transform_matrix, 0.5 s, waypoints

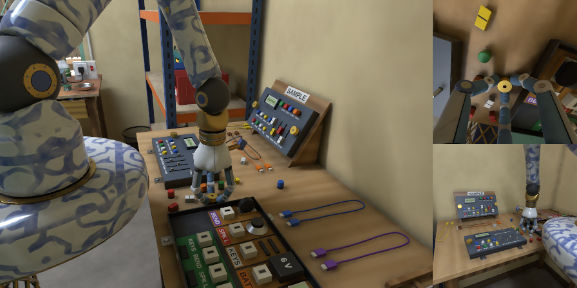R 378 52 16, 0 0 -100, -20 -98 0, 22, tips 0 -19 146, 17 9 147, -16 9 147. Base. Camera 200 -479 426, 30 85 -43, 95 -32 1
matrix: 0.980 -0.197 0.001 0.378 -0.197 -0.980 -0.005 0.052 0.002 0.004 -1.000 0.016; gripper: 0.022; thumb: 0.000 -0.019 0.146; index: 0.017 0.009 0.147; middle: -0.016 0.009 0.147
base: 0.000 0.000 0.000

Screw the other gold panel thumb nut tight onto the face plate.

matrix: 0.995 -0.098 0.005 0.379 -0.098 -0.995 -0.001 0.052 0.005 0.000 -1.000 0.044; gripper: 0.004; thumb: 0.000 -0.006 0.141; index: 0.002 0.001 0.139; middle: -0.001 0.001 0.138
